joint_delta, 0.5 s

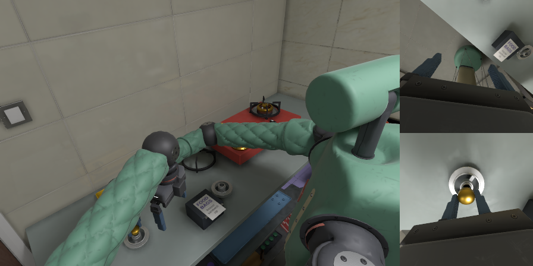R joints 73 17 -80 99 74 -97 91, 714 114 72, 0 -1 -100, -20 -98 1, 37. L joints 99 51 -78 138 108 -98 90, 486 148 318, 0 0 -100, 0 -100 0, 110. Torso joints 634. Base. Camera 193 521 863, 38 -75 -54, -91 -40 -7

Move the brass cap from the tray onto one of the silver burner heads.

R483504493490483518487463 B500500500
